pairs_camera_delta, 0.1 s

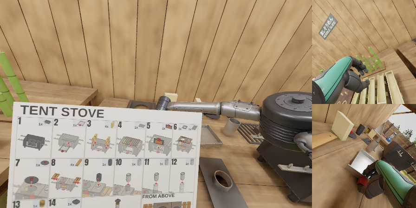R 139 151 568, 7 85 52, 98 -15 11, 25, tips 15 25 124, 20 65 125, 4 65 125, -13 66 121, -28 63 109. L -505 -6 67, -23 51 83, 17 86 -48, 20, tips 15 -30 124, 24 -64 125, 6 -65 125, -10 -41 66, -21 -39 60. Base. Head -17 6. Camera 414, 13 -86 -50

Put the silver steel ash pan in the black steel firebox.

R: position x=+1 y=-7 z=-4 rotation rx=+0.2 ry=+0.3 rz=+0.0 grip=-15 thumb thumb_x=+4 thumb_y=+36 thumb_z=-15 index index_x=+0 index_y=-21 index_z=-8 middle middle_x=+1 middle_y=-12 middle_z=-5 ring ring_x=+0 ring_y=-6 ring_z=-2 little little_x=-1 little_y=-1 little_z=+0 | L: position x=+0 y=+0 z=+0 grip=+1 thumb thumb_x=+0 thumb_y=+0 thumb_z=+0 index index_x=+0 index_y=+0 index_z=+0 middle middle_x=+0 middle_y=+0 middle_z=+0 ring ring_x=+0 ring_y=+0 ring_z=+0 little little_x=+0 little_y=+0 little_z=+0 | base forward=+0 left=+0 turn_left=+0.0
